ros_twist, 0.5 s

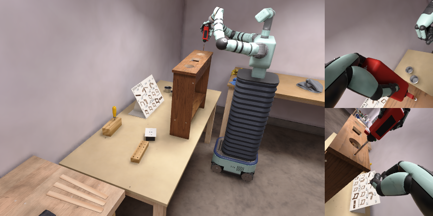R 486 -64 1348, 13 25 -96, 45 85 28, 0, tips 29 54 86, 17 35 54, 5 34 53. L 473 119 1448, 5 -9 -99, -93 36 -8, 32, tips 28 -16 104, 15 -63 105, 3 -58 104. Base. Camera 114 2157 1787, 29 -83 -47, -93 -35 4

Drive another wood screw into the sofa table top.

right_twist: {linear: {x: 0.000, y: 0.000, z: 0.000}, angular: {x: 0.00, y: 0.00, z: 0.00}}
right_gripper: {position: 0.000}
right_thumb: {thumb_x: 0.000, thumb_y: 0.000, thumb_z: 0.000}
right_index: {index_x: 0.000, index_y: 0.000, index_z: 0.000}
right_middle: {middle_x: 0.000, middle_y: 0.000, middle_z: 0.000}
left_twist: {linear: {x: 0.000, y: -0.001, z: -0.002}, angular: {x: 0.00, y: 0.00, z: 0.00}}
left_gripper: {position: 0.017}
left_thumb: {thumb_x: 0.000, thumb_y: 0.000, thumb_z: 0.000}
left_index: {index_x: 0.000, index_y: 0.000, index_z: 0.000}
left_middle: {middle_x: 0.000, middle_y: 0.000, middle_z: 0.000}
cmd_vel: {linear: {x: 0.000, y: 0.000}, angular: {z: 0.000}}
